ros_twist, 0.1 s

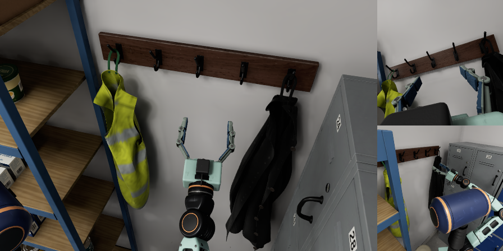R 499 168 1642, 57 77 30, 81 -59 -1, 113. Camera 136 -359 2231, 36 64 -68, 87 -49 0

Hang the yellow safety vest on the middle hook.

twist: {linear: {x: -0.183, y: 0.164, z: 0.011}, angular: {x: 0.01, y: 0.01, z: 0.32}}
gripper: {position: 0.113}
